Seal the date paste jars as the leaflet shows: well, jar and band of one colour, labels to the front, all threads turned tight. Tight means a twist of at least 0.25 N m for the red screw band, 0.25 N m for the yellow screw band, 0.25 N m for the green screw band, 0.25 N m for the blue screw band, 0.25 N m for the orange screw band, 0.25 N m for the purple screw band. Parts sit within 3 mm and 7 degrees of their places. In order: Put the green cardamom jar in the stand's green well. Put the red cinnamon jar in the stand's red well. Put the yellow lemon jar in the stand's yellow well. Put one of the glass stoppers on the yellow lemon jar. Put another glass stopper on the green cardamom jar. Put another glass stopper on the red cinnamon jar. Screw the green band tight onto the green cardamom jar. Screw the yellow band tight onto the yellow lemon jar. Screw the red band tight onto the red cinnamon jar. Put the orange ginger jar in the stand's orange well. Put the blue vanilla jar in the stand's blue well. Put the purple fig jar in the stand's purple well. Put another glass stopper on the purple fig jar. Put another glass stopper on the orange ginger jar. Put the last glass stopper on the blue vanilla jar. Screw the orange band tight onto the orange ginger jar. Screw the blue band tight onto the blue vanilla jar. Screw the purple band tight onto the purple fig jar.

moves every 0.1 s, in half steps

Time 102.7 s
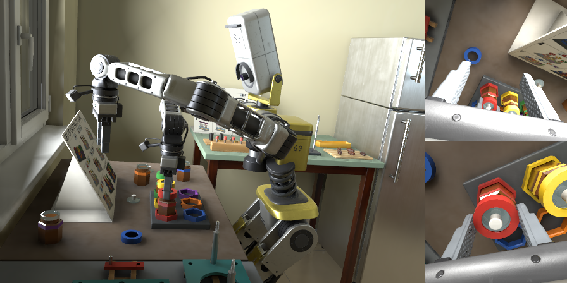C513 R476617533500600500509500600055e469554604 L431578509500600500462500592069e498536484

R500502500500618500500
R500502500500620500500
R500502500500620500500
R500502500498620501500
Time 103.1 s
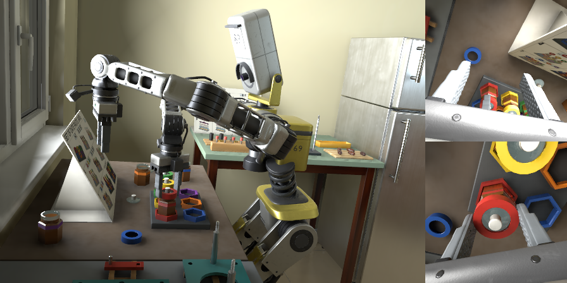C513 R476617533500600500582500557055e470551604 L431578509500600500462500592069e498536485

R500502500500620500500
R500502500500620500500
R500502500501620502500
R500502500501618502500
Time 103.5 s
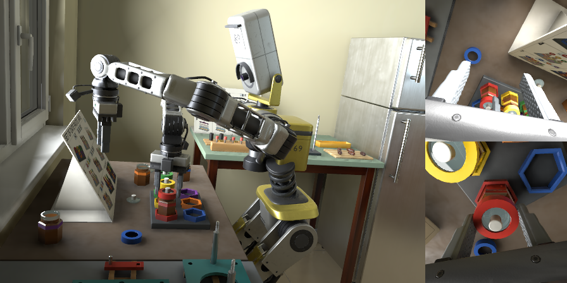C513 R476617533500600500596500473055e470548603 L431578509500600500462500592069e498536485

R500502500500618500500
R500502500500620500500e509476496
R500502500501620502500
R500502500501620502500
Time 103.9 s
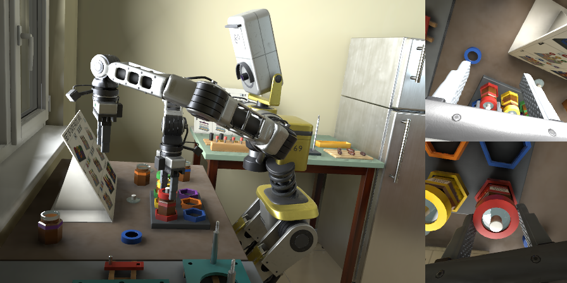C513 R476617533500600500542500409055e472544603 L431578509500600500462500592069e498536485

R498502501500620500500
R498502501500618500500
R498502501501618502500
R498502501501620502500
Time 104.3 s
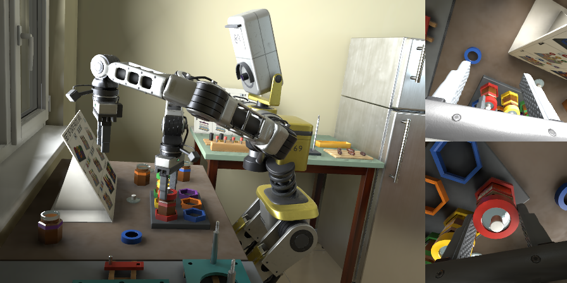C513 R476618533500600500457500410055e475539601 L431578509500600500462500592069e498536484

R498502501500620500500
R498502501500594500500
R500502500500552500500
hold
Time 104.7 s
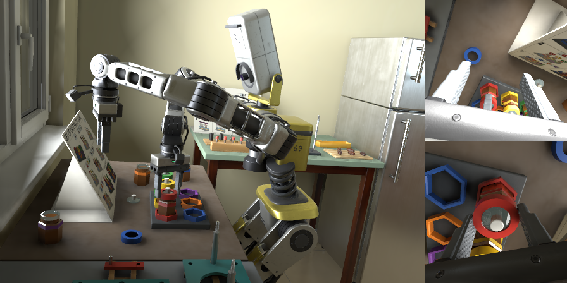C513 R476618533500600500418500443057e477536600 L431578509500600500462500592069e498536485

hold
hold
R500500500500520500500
R500500500500536500500
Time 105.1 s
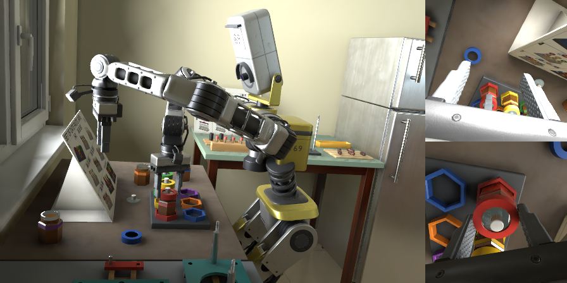C513 R476618533500600500413500451057e477535600 L431578509500600500462500592069e498536485

R500500500500530500500
hold
hold
R500500500500520500500
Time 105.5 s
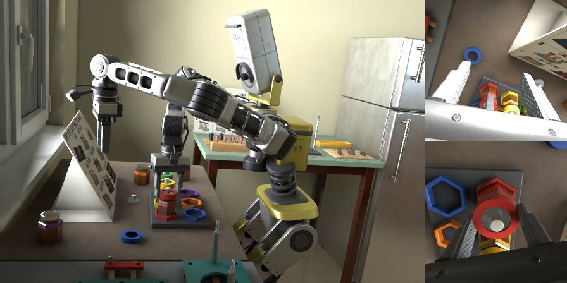C513 R476618533500600500409500459055e478535599 L431578509500600500462500592069e498536485

R500500500500536500500
R500500500500532500500
hold
hold
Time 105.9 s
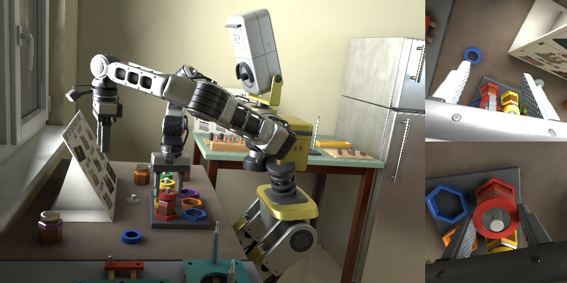C513 R476618533500600500404500473056e479534599 L431578509500600500462500592069e498536485

R500500500500504500513
hold
hold
hold
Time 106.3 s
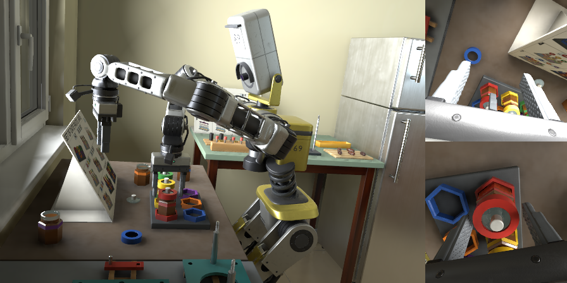C513 R476618533500600500403500475069e479534599 L431578509500600500462500592069e498536485

hold
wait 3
R498496501
R498474508
R497450524
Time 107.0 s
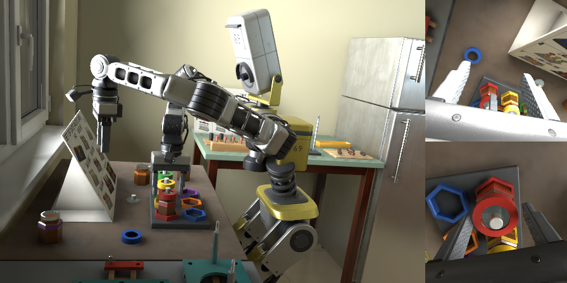C513 R475616534500600500403500475069e479532600 L431578509500600500462500592069e498536484

R493442556
R489448590
R485454612
R485458622 L501502504500498500500
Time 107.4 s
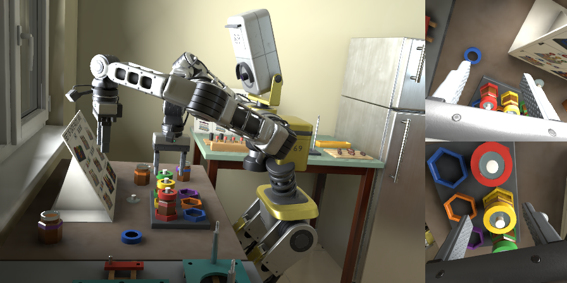C513 R473604550499600500403499475069e477522617 L431578509500600500462500592069e498536484

R486462627 L505510528499490498500
R486464627 L508522558501478497500
R484466628 L512532587502464496500
R484466628 L514540605504454495500e478496532
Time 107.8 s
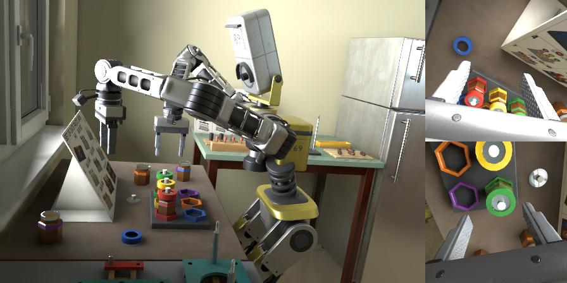C513 R470596577499600499403499475069e480516644 L433582519502600501448500585069e496536487

R485466630 L517544620504444495500
R485466630 L516546625505438497500
R484466628 L517546627507432495500
R484466628 L517546627508430494500
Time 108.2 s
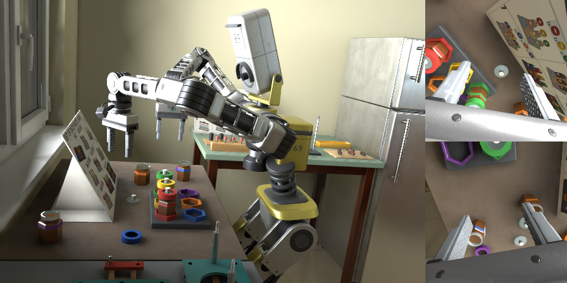C513 R467589604499600499403499475069e488518671 L437592545504600505417500555069e490536497

R485466630502500499500 L516546628508428497500e476500560
R484466628e555564601 L516548628509428499500e478498564
R485468622e549570585 L514546626510428500500
R484472611e539570568 L512546626510428500500
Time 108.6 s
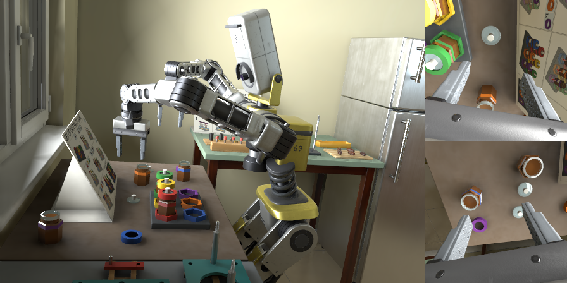C513 R465582630500600499403499475069e500531693 L440602573501599512400500506069e485537511

R488476591e533556548 L512546626508432502500
R491482572 L513546625508436502500
R494488541 L513544617507442503500
R497496514 L509540608505450504500
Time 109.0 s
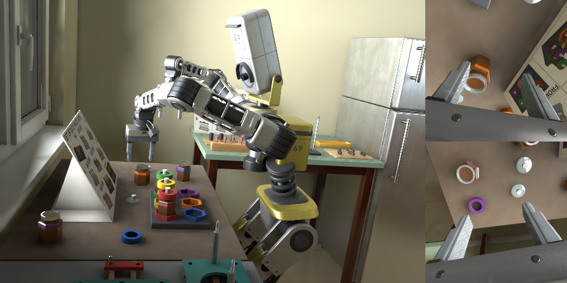C513 R463578645500600499403500475069e506540701 L443612599494598516408501460069e483538530

L507532588505460504500
L505524567505472504500
L502512535502486503500
L501504512
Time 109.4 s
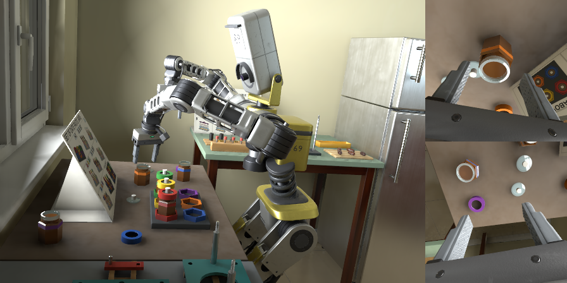C513 R463578645500600500403500475069e506540700 L445617613488598516419500442069e483541543

R500500500
hold
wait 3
L497500499
hold
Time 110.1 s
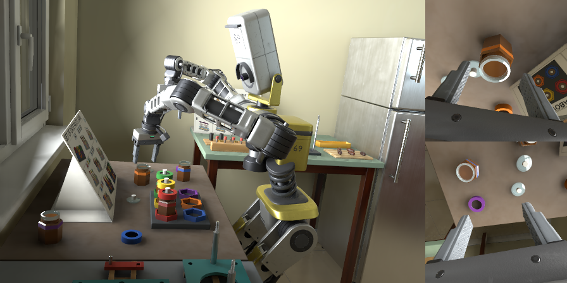C513 R463578645500600500403500475069e506540701 L445617613488598517419500442069e483541543

L500500500
hold
hold
L496526505500498500500e494524502
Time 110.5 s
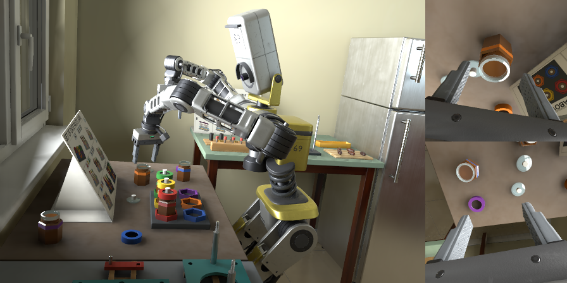C513 R463578645500600500403500475069e506540701 L445617613488598517419500442069e483541543

L494554509e488546508
L494566512e486564507
L492560510
L494548509
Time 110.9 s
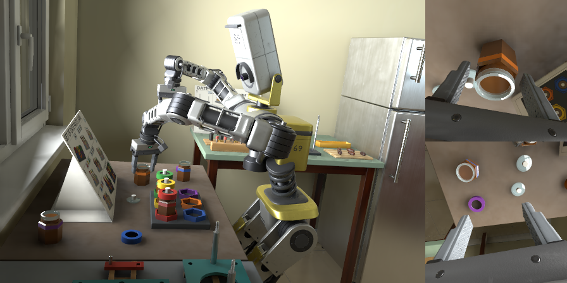C513 R463578645500600500403500475069e506540701 L443629615488598517419500441069e481552545

L496534505500500500471e496534505
L499518503e497522499
Le499508498
hold
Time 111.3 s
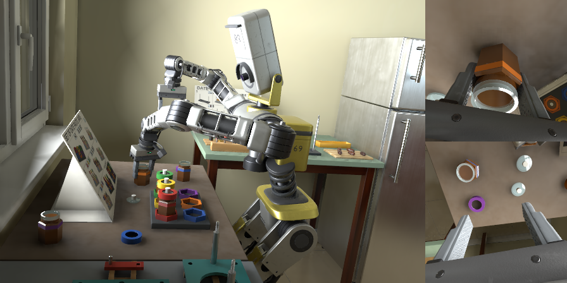C513 R463578645500600500403500475069e506540700 L443633616488598517419500441052e481557546

hold
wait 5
L500498500500502500500
L503474498500506500500
L514446495500512500500
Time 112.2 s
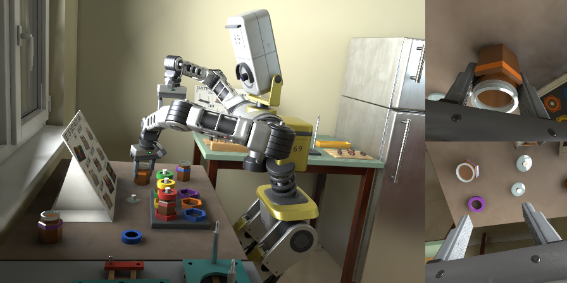C513 R463578645500600500403500475069e506540700 L443632616488598517418500442052e481556545

L548436489501528502500
L586444480500542500500
L613460470500554500500
R502502499500496500500 L624476465499562498500
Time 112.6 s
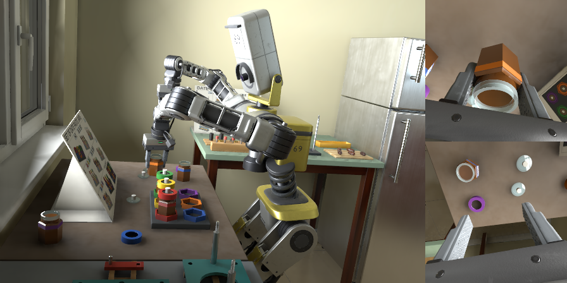C513 R463578645500600500403500475069e506540700 L459620612492598520406499467052e481545535

R508518494497480499500 L625488452501568497500e504472436
R516538491496460498500 L618490435501572497500
R522552490495440496500 L602490415499572498500
R524556486494426495500 L582492397499572498500
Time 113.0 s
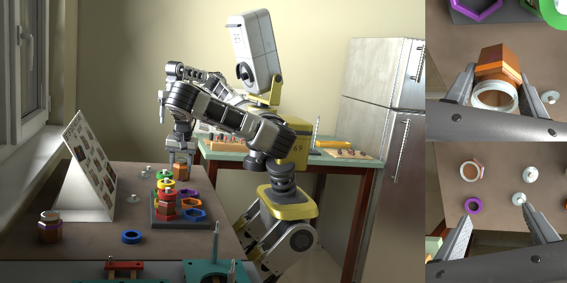C513 R466585644502600498413500450069e506544702 L483618599503598521401499517052e482540519

R527556486493418493500 L559492381499570498500
R527556486493416493500 L540494372499568498500
R526556489494414492500 L528498376499560498500
R525556490496414491500e489504495 L521504386499552498500e547516399
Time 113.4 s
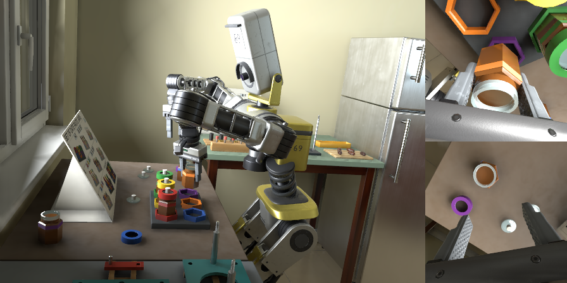C513 R471597641509599496458500409069e505549703 L492617573512598517421499561052e489544494

R525556490496414491500e484498491 L515516409499540498500e541516425
R525554490499416491500 L512524436499528498500
R526554492502422492500 L506520467499516498500
R524552493502428492500 L501506487
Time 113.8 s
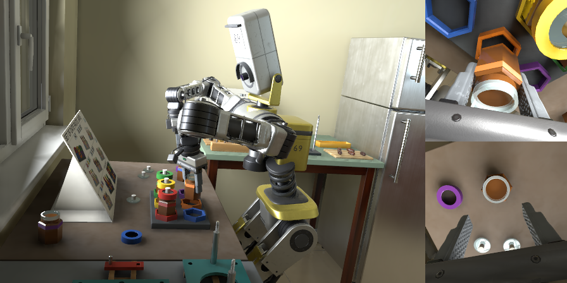C513 R477609639517599504518501402069e500548701 L495620559516598514436500577052e495547483

R522548492500440493500
R515538494501456494500
R509522496502476499500e485510493 L500500500
R504508499500492500500
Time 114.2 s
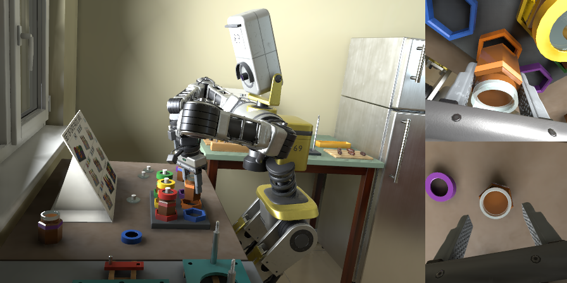C513 R480617637518598511549500413069e495550698 L495620559516598513436500577052e495547482

hold
hold
R504526502 L500516500
R509554506 L499530498498500501500
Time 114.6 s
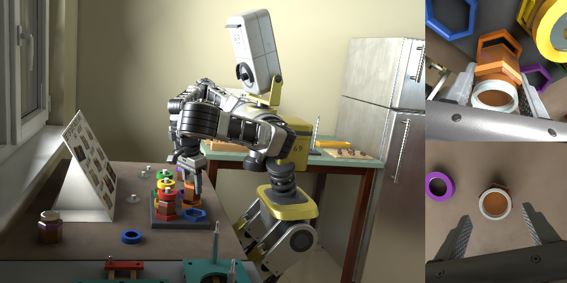C513 R481619638518598510550500413069e495551698 L495622559516598513436500577052e495548483

R513566508e498534504 L499532498
R512560506e499534506 L498524501
R509546506 L501516502
R505532504498500501471 L500508500
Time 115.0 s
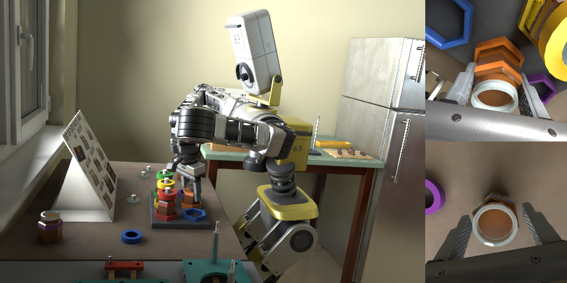C513 R483631639519598510550500413069e495557699 L494627559516598513436500577052e493551484

R504518502
hold
L500500500500500500500
L500502500500500500513
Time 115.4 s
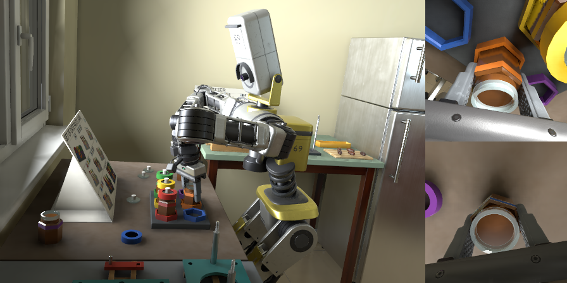C513 R483633639518598510550500413052e495558699 L495628559516598513436500577052e493551483

hold
hold
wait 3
L500494500
L500470500
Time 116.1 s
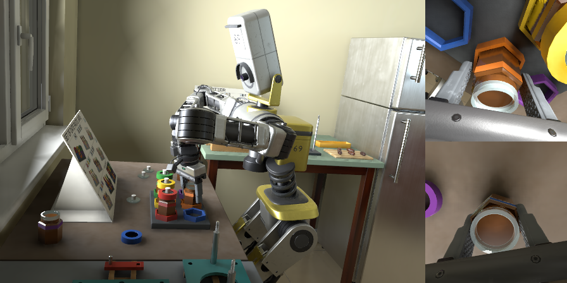C513 R483633639518598510550500413052e495558699 L495628559516598513436500577065e493551483

R500498500500498500500 L496444498
R500474500501492502500 L484420484499500503500e529454482
R499444496501482502500 L469412466498500504500
R503418476500462500500 L448426439496500505500
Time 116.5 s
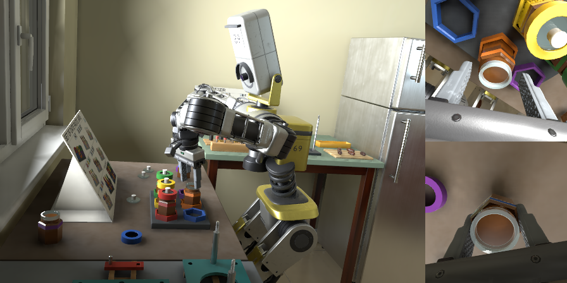C513 R483628639517598511555500416052e496556699 L491612555514598512436499577065e499543479

R505408455502440499500 L430450417495500503500
R507414429502424499500 L421472404493500505500
R511430410500416500500e424428404 L417486402495500506500
R513450399499414498500e425434389 L416496400493500507500
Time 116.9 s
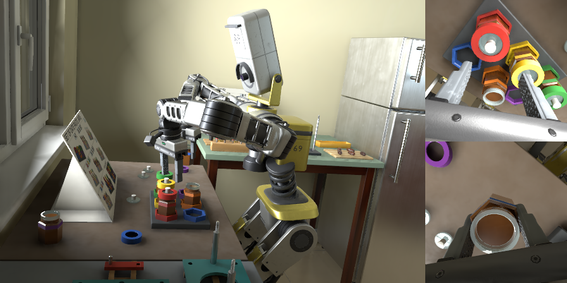C513 R485610625509598519589501455052e483544686 L475605537510599509436499577065e508544471

R513464396499412498500e434450380 L415502398493500507500
R512476394499412498500e445464378 L414504401493500507500
R512482394500412500500e455474375 L416504400493500507500
R512486394500412500500e466484380 L416504400493500507500
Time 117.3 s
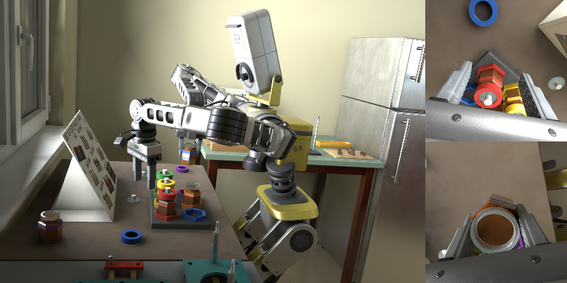C513 R487604603496598521598500518052e471535660 L457605516505600505436499577065e511547468

R512486394499412498500e477492389 L416504400493500507500
R512488394499412498500e486498395 L418504406493500507500
R512486394497412499500e493502402 L426504415
R512486392497412499500e498506409 L439504430495500503500
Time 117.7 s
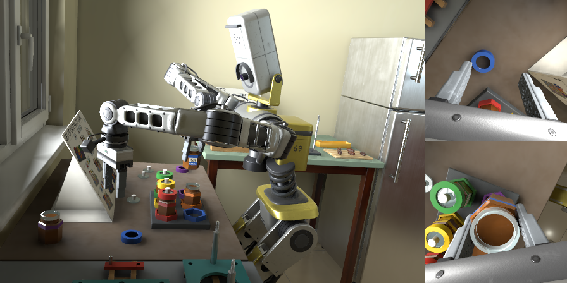C513 R490601581484598515567499574052e467534637 L441605496502600502436500577065e507548470

R512488392497412499500e505510412 L454502447495500503500
R513494389500412500500e506514418 L474504469
R513500386500412500500e509520418 L490502490
R517518384497412499500e510530420
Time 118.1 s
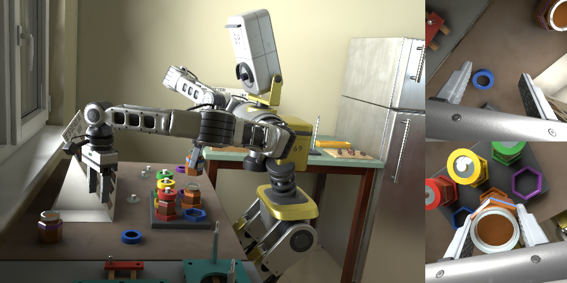C513 R493600558479598503509499600052e469536618 L434605489501600500436500577065e504549472

R516536387497414499500
R513560406498420501500
R508578431498430501500
R504578461497444499500
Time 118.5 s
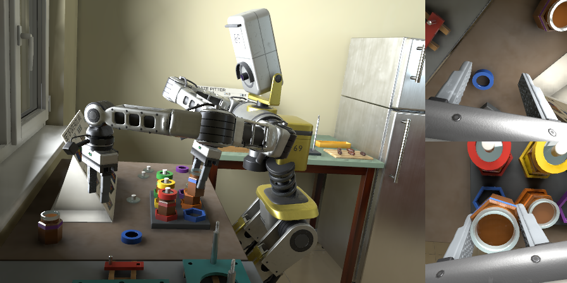C513 R497611538481598491452499588052e470546605 L434605489500600500436500577065e504549472

R502564482499460498500
R498538494497478499500
hold
R497502499500500500500
